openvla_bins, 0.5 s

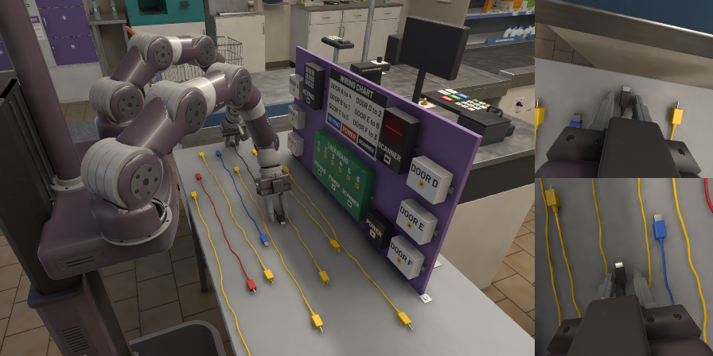R 32 114 1049, 15 97 16, -94 20 -29, 34. L -149 -150 1453, -15 54 83, 94 -20 29, 34. Base. Camera 1537, 0 -84 -55

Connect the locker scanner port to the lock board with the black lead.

128 128 128 128 128 128 1 128 128 128 128 128 128 0 128 128 128
